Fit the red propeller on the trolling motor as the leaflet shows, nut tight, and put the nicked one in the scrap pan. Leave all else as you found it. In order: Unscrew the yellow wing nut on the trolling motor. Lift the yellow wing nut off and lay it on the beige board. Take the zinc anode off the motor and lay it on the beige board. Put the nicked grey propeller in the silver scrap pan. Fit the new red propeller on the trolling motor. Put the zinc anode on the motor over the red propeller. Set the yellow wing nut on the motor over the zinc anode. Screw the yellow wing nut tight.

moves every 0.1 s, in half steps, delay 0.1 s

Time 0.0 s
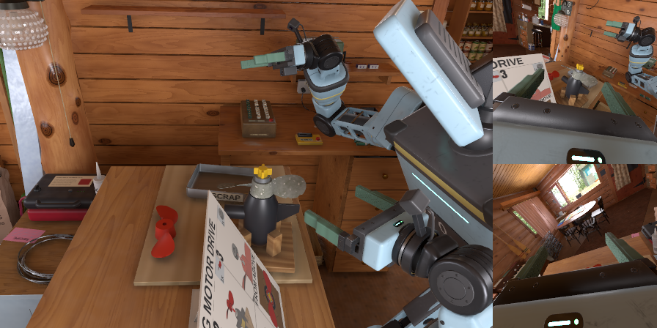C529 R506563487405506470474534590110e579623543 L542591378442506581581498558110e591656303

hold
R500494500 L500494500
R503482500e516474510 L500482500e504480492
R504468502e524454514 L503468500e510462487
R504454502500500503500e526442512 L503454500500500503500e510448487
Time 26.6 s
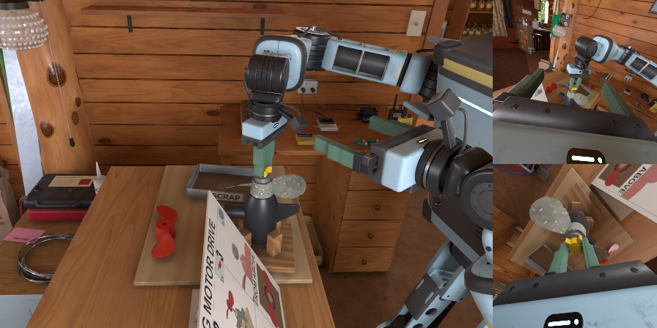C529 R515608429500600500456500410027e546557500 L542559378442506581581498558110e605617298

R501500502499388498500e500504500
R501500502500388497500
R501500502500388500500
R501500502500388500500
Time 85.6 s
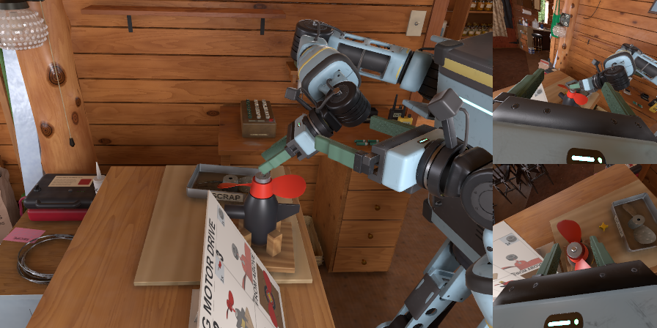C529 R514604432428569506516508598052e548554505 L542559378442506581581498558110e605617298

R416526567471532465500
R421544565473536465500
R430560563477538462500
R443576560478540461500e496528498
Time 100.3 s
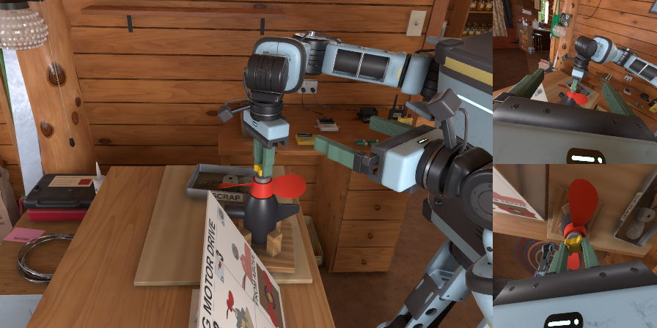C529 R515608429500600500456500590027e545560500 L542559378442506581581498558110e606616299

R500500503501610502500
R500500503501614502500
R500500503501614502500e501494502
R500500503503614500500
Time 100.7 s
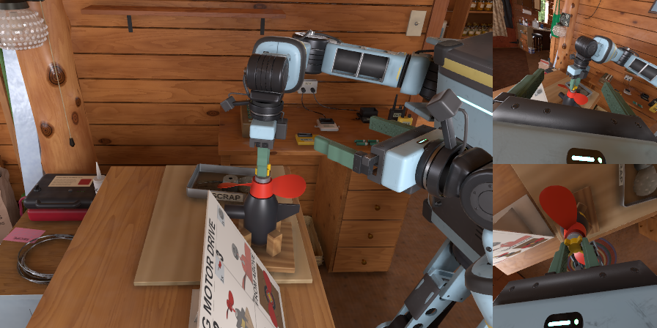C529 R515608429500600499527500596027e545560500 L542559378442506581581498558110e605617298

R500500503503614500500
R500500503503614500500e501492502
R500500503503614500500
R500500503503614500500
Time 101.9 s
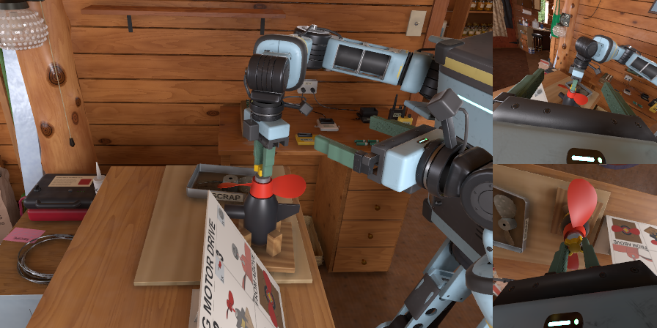C529 R515608429500600499536500407027e546556500 L542559378442506581581498558110e606616299

R500500503502614499500
R500500503502612499500e502490499
R500500503502612499500
R500500503502606499500
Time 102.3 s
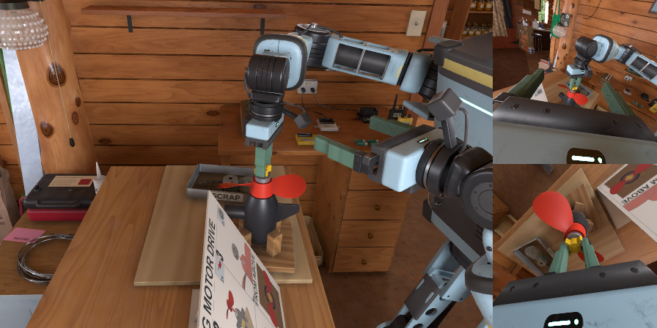C529 R515608429500600500455499411027e546554500 L542559378442506581581498558110e605617298

R500500503502578499500e502492499
R500500503502548499519
R500500503500524497500
hold
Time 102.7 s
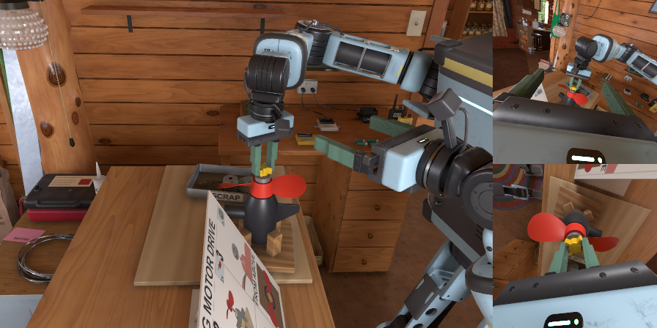C529 R515608429500600500413500451028e546553500 L542559378442506581581498558110e605616298

R501500502500500500500
R500500500500488500500
R500500500500448500500
R502500499500410500500e499504498
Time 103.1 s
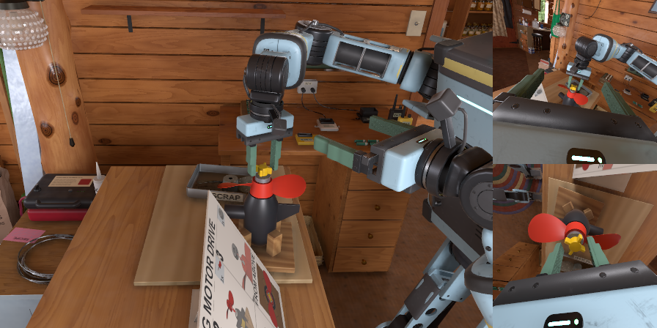C529 R515608429500600500413500451046e546553500 L542559378442506581581498558110e605617299

R500500500500392500500
R500500500500388500500
R500502500499388498500e500506500
R500500500499388498500
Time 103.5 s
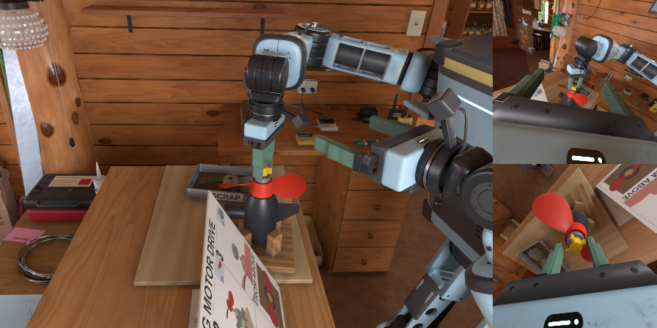C529 R516608429500600500468500405046e546555500 L542559378442506581581498558110e605617298

R500500500500388500500
R500502500500388500500e497506500
R500498500500388500500
R500498500500388500500
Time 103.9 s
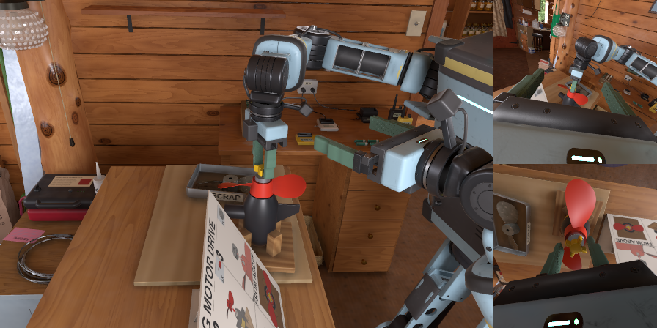C529 R516608429500600500548500412046e546556500 L542559378442506581581498558110e605617298

R500498500499388498500e500504500
R500502500499388498500
R500500500500388500500
R500500500500388500500e500504500
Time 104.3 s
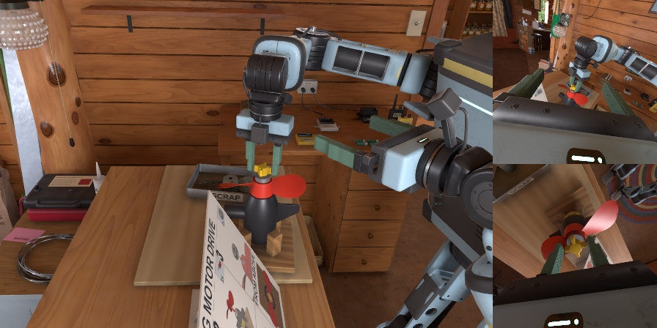C529 R515608429501600500597499477046e546557500 L542559378442506581581498558110e605617298

R500500500500388500500
R500500500500388500500
R500502500499388498500e500504500
R499500498499388498500
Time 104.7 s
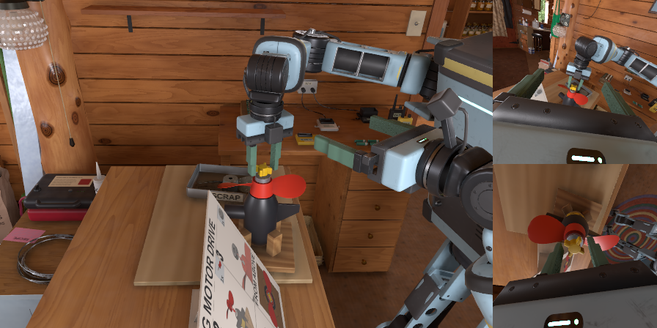C529 R516608429500600500583500556046e545559500 L542559378442506581581498558110e605617298

R500500500498388501500
R500502500500388500500e501504502
R500500500500388500500
R500498500499394498500
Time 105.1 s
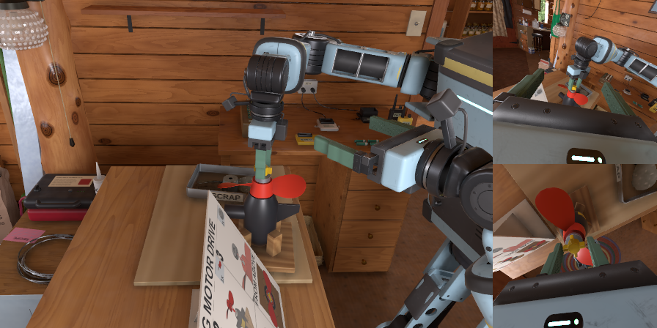C529 R516608429500600500514500599046e546560500 L542559378442506581581498558110e605617299

R500502500499422498500
R500500500500452500500
R500500500500478500500e501494502
hold
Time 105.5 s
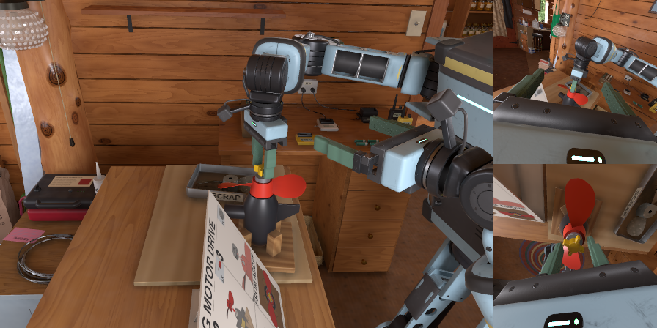C529 R515608429501600500456500590046e545561500 L542559378442506581581498558110e606616299

hold
R500500500500500500460
R500500500500500500460
R500500500500500500464
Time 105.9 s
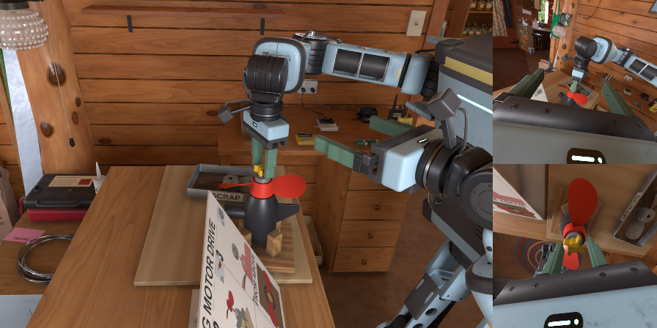C529 R515608429501600500454500589036e546560500 L542559378442506581581498558110e606616299

hold
hold
hold
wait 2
R500500503501546502500
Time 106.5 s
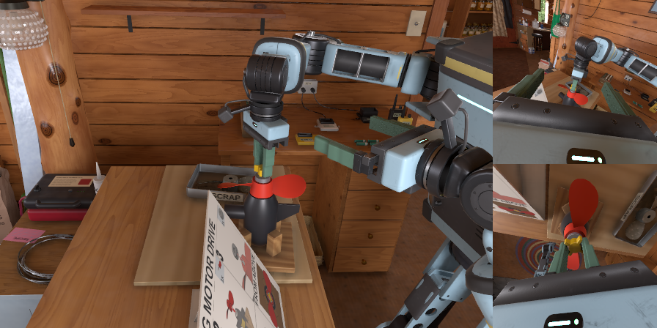C529 R515608429501600500454501589027e545560500 L542559378442506581581498558110e606616299

R500500503501592502500
R500500503501612502500e500494503
R500500503501614502500
R500500503503614500500
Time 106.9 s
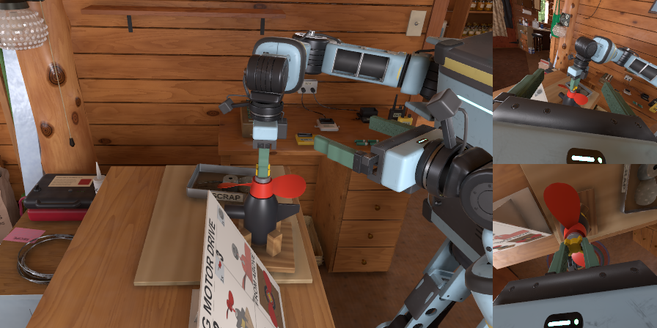C529 R515608429500600499515501599027e545560500 L542559378442506581581498558110e605616298

R500500503503614500500e503492500
R500500503503614500500
R500500503503612500500
R500500503503612500500e500492500
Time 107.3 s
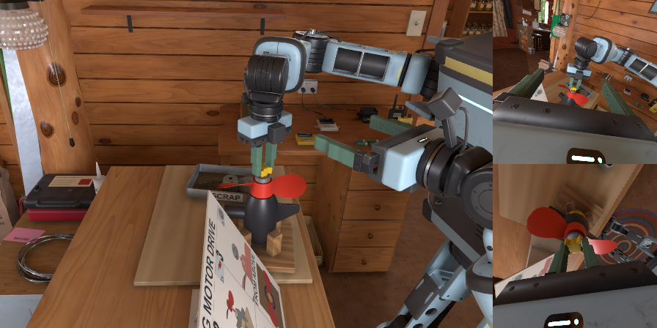C529 R515608429500600499583500555027e546559500 L542559378442506581581498558110e605616299

R500500503503614500500
R500500503502614499500
R500500503502612499500e500490500
R500500503502612499500
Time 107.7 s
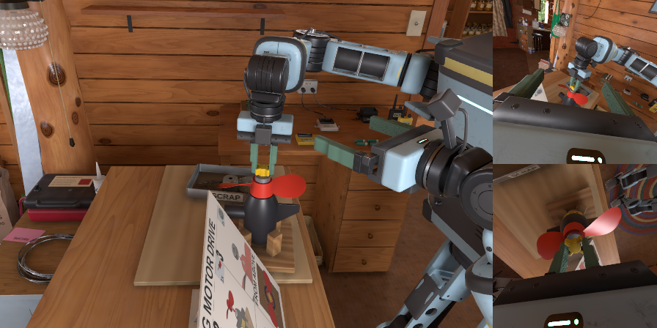C529 R515608429500600499597500475027e546558500 L542559378442506581581498558110e605616298

R500500503502612499500
R500500503502612499500e500492497
R500500503502612499500
R500500503502612499500
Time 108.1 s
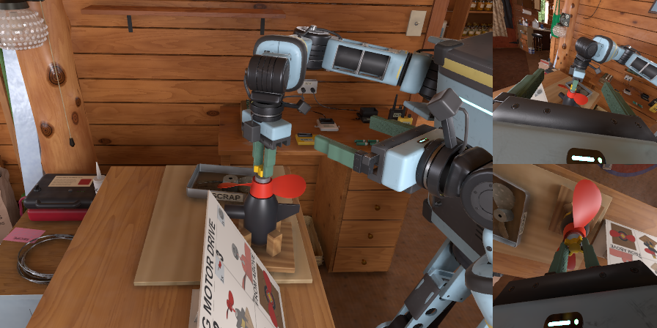C529 R515608429499600499547500412027e546556500 L542559378442506581581498558110e605617298

R500500503502614499500e502490499
R500500503502614499500
R500500503502612499500
R500500503500612497500e502492499
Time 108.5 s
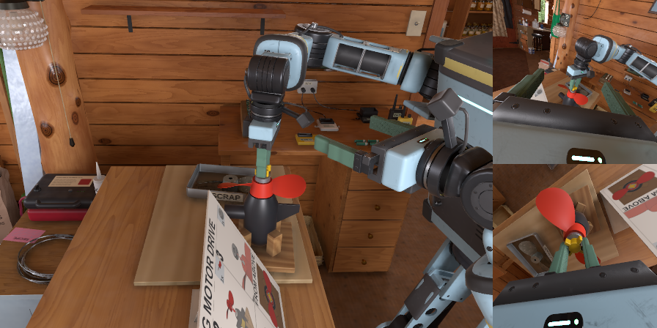C529 R515608429499600500466499406027e546555500 L542559378442506581581498558110e605616298

R500500503500608497500
R500500503502582499500
R500500503502552499519
R500500503500524500500
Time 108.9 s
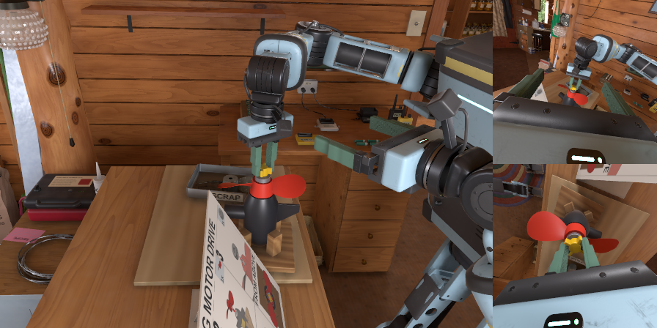C529 R515608429500600500415500448027e546554500 L542559378442506581581498558110e606616299

R500500503500508500500
hold
R502498499499492498500
R502500499499452498500
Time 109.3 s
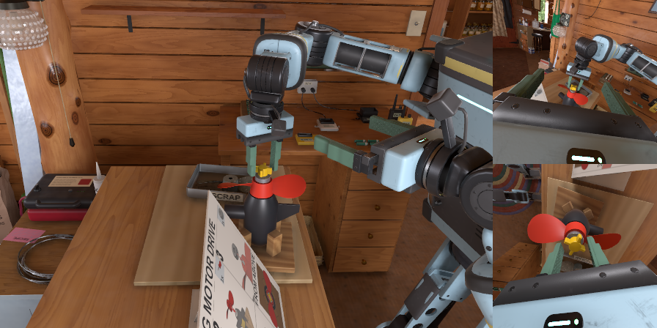C529 R515608429500600500411500454046e546554500 L542559378442506581581498558110e606616299

R500500500500412500500e499500498
R500500500500392500500
R500500500500388500500
R500500500500388500500
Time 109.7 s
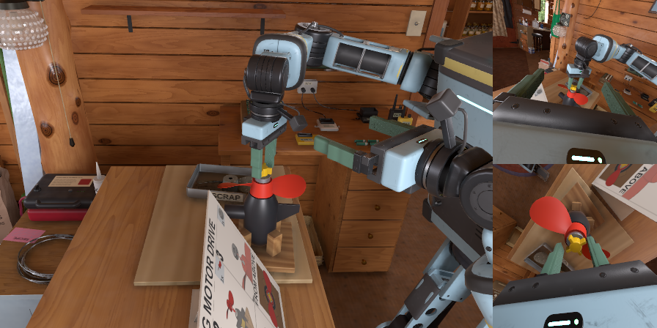C529 R516608429500600500457500410046e546554500 L542559378442506581581498558110e605617299

R500500500500388500500e499502498
R500500500500388500500
R500500500499388498500
R500502500499388498500e499506498
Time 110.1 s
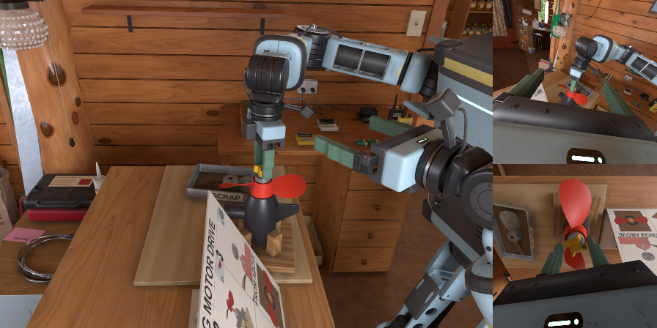C529 R516608429500600500537500407046e546556500 L542559378442506581581498558110e605617298

R500500500500388500500
R500500500500388500500
R500500500500388500500
R500500500500388500500e499502498
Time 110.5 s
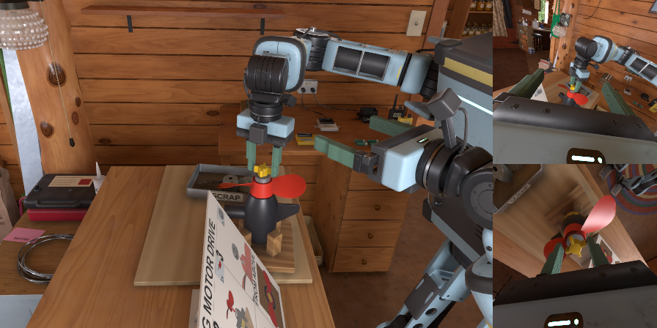C529 R516608429501600500594499465046e546557500 L542559378442506581581498558110e605616298

R500500500500388500500
R500500500500388500500
R500500500500388500500e500502500
R500500500499388498500
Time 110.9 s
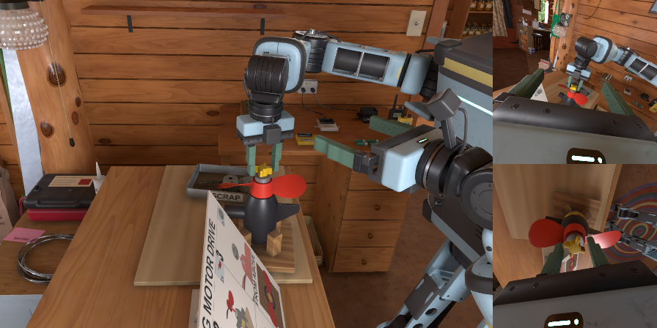C529 R516608429500600500589500546046e546559500 L542559378442506581581498558110e605617298

R500500500499388498500
R500500500500388500500e500504500
R500500500500388500500
R500500500500388500500
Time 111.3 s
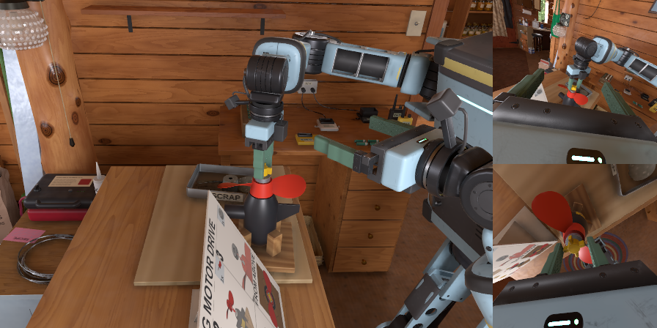C529 R515608429500600500526500597046e545560500 L542559378442506581581498558110e605617298

R500502500499394498500e500502500
R500500500497418500500
R500498500498448501500
R500500500500476500500
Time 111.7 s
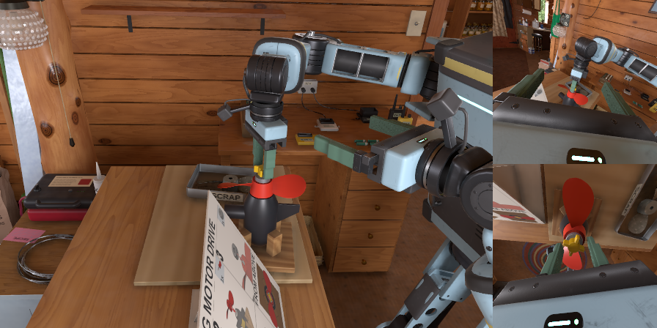C529 R516608429500600500460501591046e546560500 L542559378442506581581498558110e605616299

hold
hold
R500500500500500500460
R500500500500500500460
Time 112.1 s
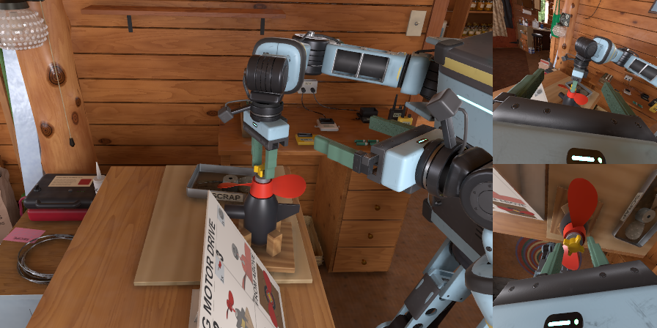C529 R516608429501600500454500589046e546560500 L542559378442506581581498558110e605616299

R500500500500500500460
R498500501500500500470
R500500503500508500500
R500500503500546500500
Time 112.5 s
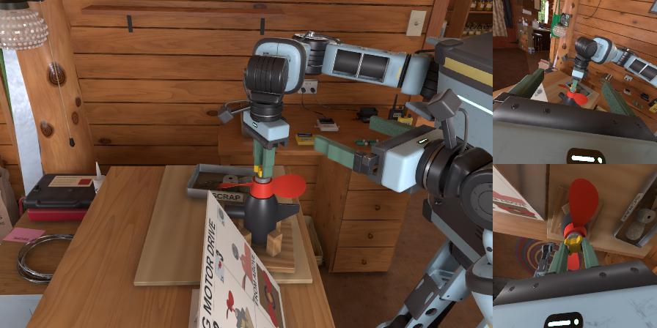C529 R515608429500600500454501589027e545560500 L542559378442506581581498558110e605616298

R500500503502588499500
R500500503503610500500e500492500
R500500503503614500500
R500500503503612500500
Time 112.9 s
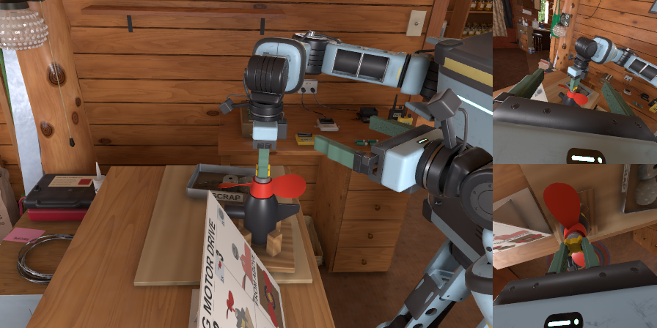C529 R515608429500600499516501599027e545560500 L542559378442506581581498558110e605616298

R500500503503614500500e501492502
R500500503503614500500
R500500503503612500500
R500500503502612499500e502492499
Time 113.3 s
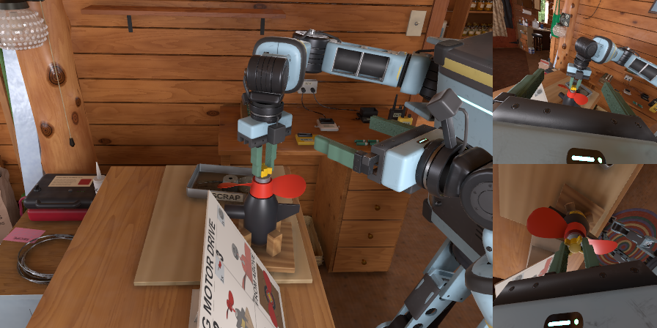C529 R515608429500600499584500555027e546559500 L542559378442506581581498558110e605617298

R500500503502612499500
R500500503502612499500
R500500503502612499500e499492498
R500500503502614499500
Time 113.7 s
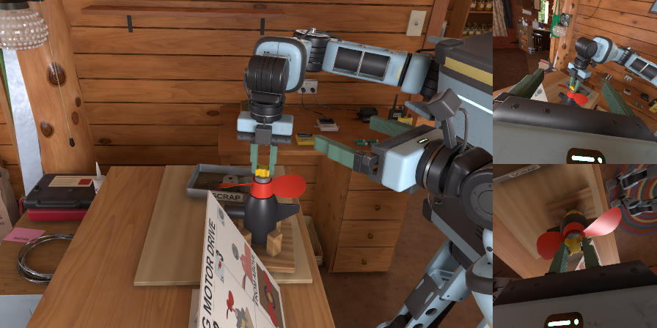C529 R515608429500600499597500476027e546558500 L542559378442506581581498558110e606616299

R500500503502614499500
R500500503502612499500e502492499
R500500503502612499500
R500500503502612499500
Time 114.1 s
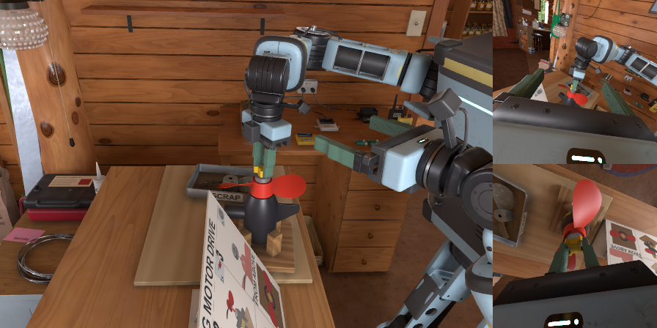C529 R515608429499600499547500412027e546557500 L542559378442506581581498558110e605617298

R500500503502612499500e501492502
R500500503502612499500
R500500503502612499500
R500500503500612497500e502490499
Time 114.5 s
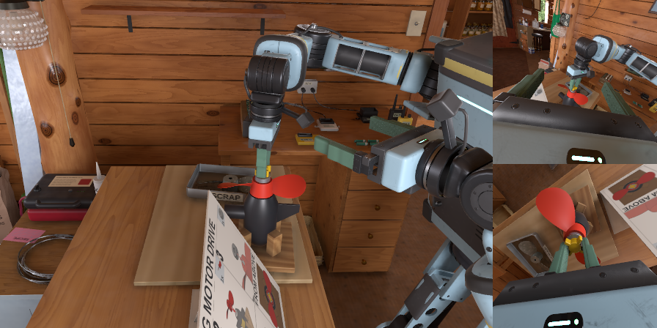C529 R515608429499600500467500406027e546555500 L542559378442506581581498558110e605617298

R500500503500608497500
R500500503502582499500
R500500503502552499500
R500500503500526500500
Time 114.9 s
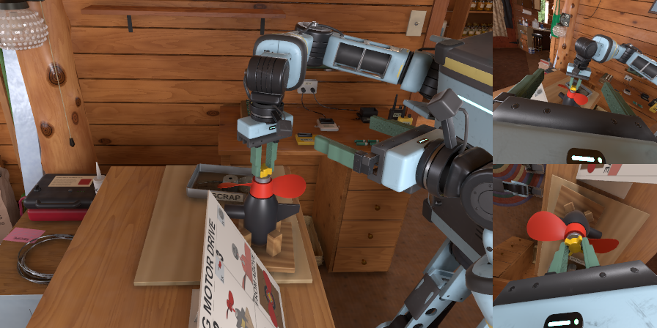C529 R515608429500600500415500448027e546554500 L542559378442506581581498558110e605616299

hold
hold
R500500503502500499519
hold
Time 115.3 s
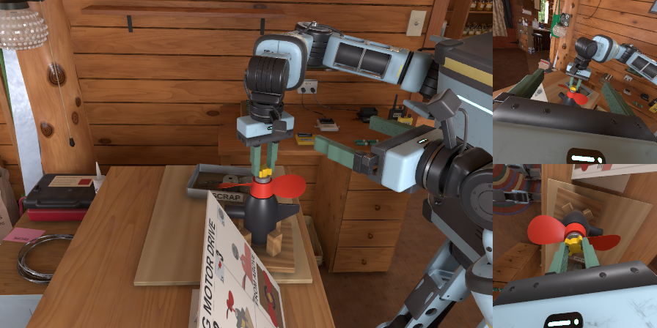C529 R515608429500600500411500454027e546554500 L542559378442506581581498558110e605616299

hold
hold
R500500500500490500500
R502500499499452498500
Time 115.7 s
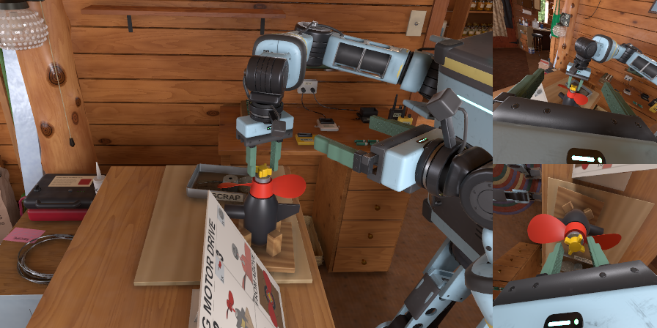C529 R515608429500600500411500454046e546554500 L542559378442506581581498558110e605616299

R500500500499412498500e500502503
R500500500500392500500
R500500500500388500500
R500500500499388498500e500506500
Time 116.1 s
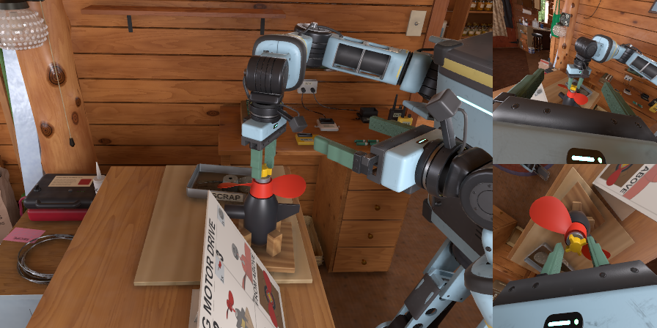C529 R516608429500600500457500410046e546555500 L542559378442506581581498558110e605617298

R500500500499388498500
R500500500500388500500
R500502500500388500500e500506500
R500500500499388498500
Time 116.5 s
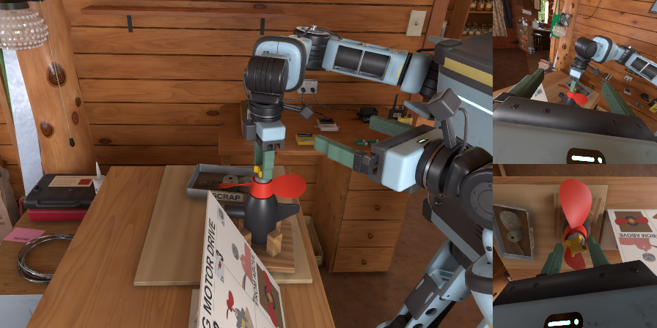C529 R516609429500600500538500407046e546556500 L542559378442506581581498558110e605617298

R500500500499388498500
R500502500500388500500e498504501
R500500500498388501500
R500498500500388500500
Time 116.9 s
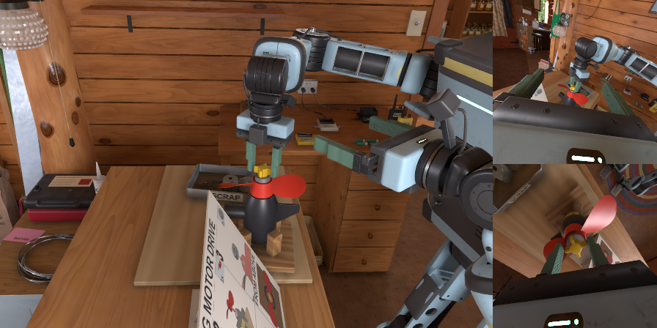C529 R515609429500600500594500465046e546558500 L542559378442506581581498558110e605617299

R500498500500388500500e500502500
R500500500500388500500
R500500500499388498500
R500502500499388498500e500504500
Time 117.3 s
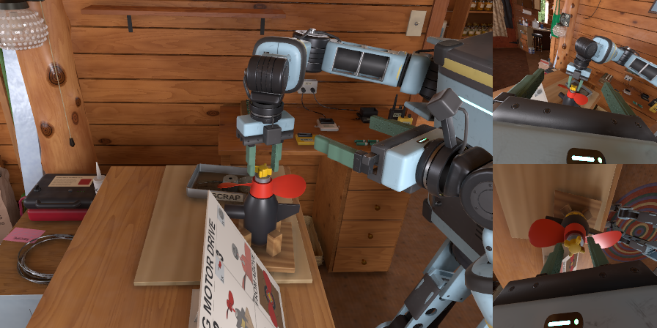C529 R516608429500600500589500546046e546558500 L542559378442506581581498558110e605617298

R500500500500388500500
R500500500500388500500
R500502500500388500500e500504500
R500500500500388500500
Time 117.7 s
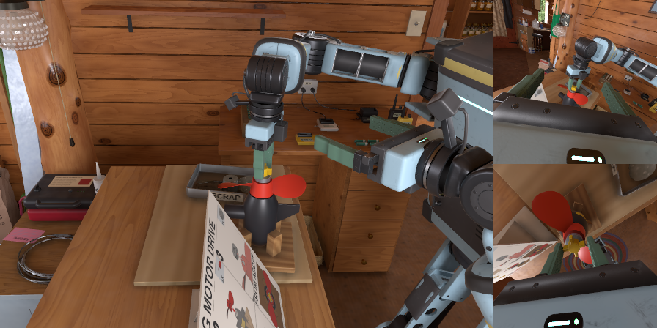C529 R516609429501600500526500597046e545560500 L542559378442506581581498558110e605617298

R500498500499394498500
R500500500499420498500
R500500500498448501500
R500500500500474500500
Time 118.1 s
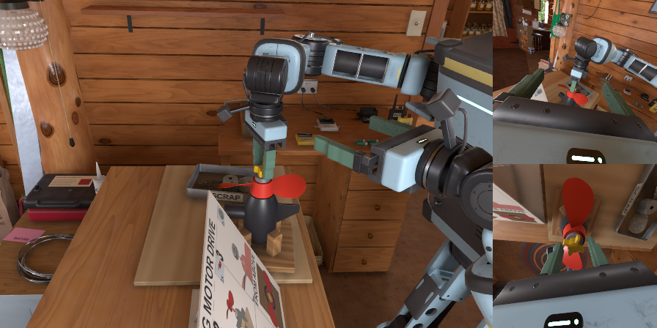C529 R515608429501600500460500592046e545561500 L542559378442506581581498558110e605617299

hold
R500500500500500500500
R500500500500502500460
R500500500500502500460
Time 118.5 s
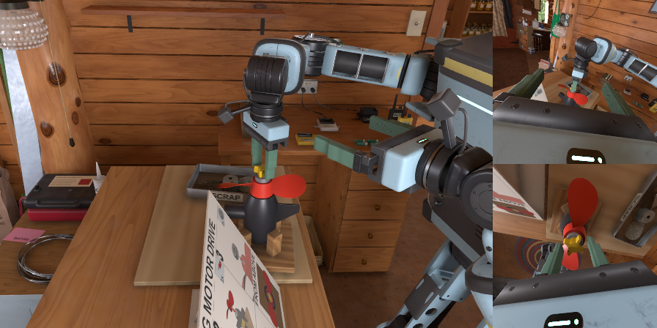C529 R516608429500600500453500589046e545561500 L542559378442506581581498558110e605617298

R500500500500500500460
R500500500500500500470
R500502503500508500500e501492502
R500502503500546500500e501490502
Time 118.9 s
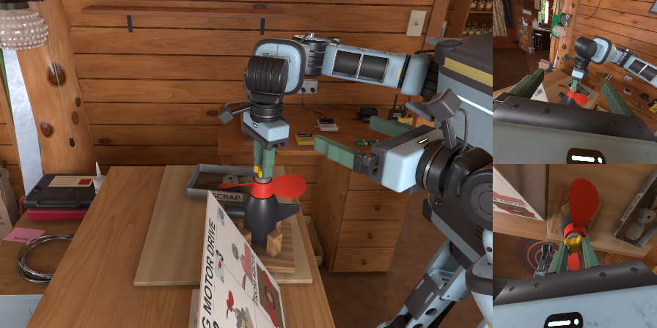C529 R515608429500600500454500589027e545561500 L542559378442506581581498558110e605616298

R500502503500588500500
R500502503501610502500
R500502503503614500500
R500502503502614499500e501492502
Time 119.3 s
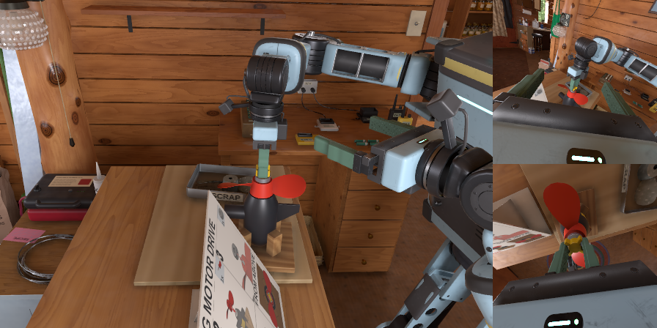C529 R515608429500600500515500599027e545560500 L542559378442506581581498558110e605617298

R500502503501614502500
R500502503503612500500
R500502503502612499500
R500502503503612500500e500492500
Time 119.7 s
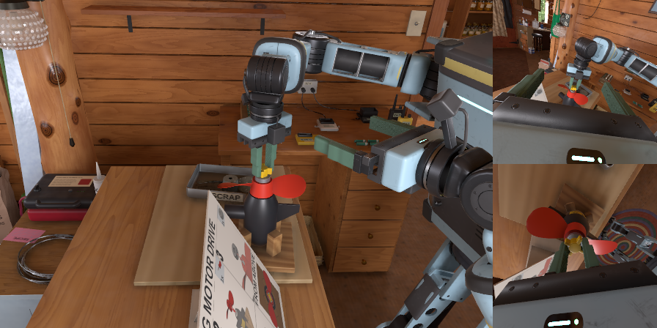C529 R515608429500600499583500555027e546559500 L542559378442506581581498558110e605617298

R500502503503614500500
R500502503502614499500
R500502503502612499500e502492499
R500502503502612499500
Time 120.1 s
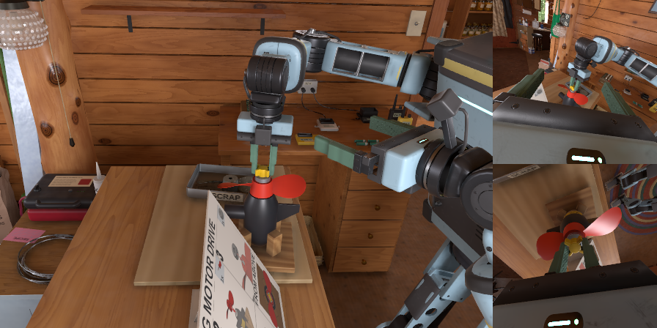C529 R515608429500600499597500475027e546558500 L542559378442506581581498558110e605617298

R500502503502612499500
R500502503502612499500e499492498
R500502503502612499500
R500502503502612499500
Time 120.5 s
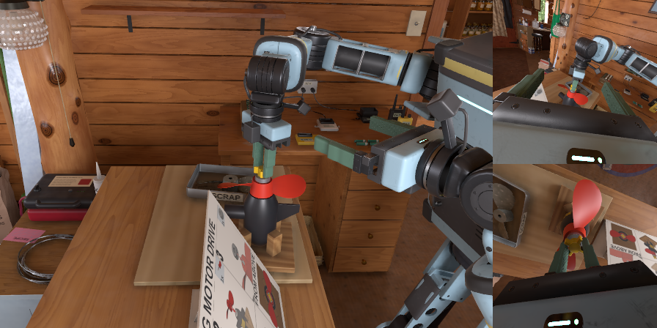C529 R515609429500600499547500412027e546557500 L542559378442506581581498558110e605617298

R500502503502612499500
R500502503502612499500e502490499
R500502503502612499500
R500502503502612499500
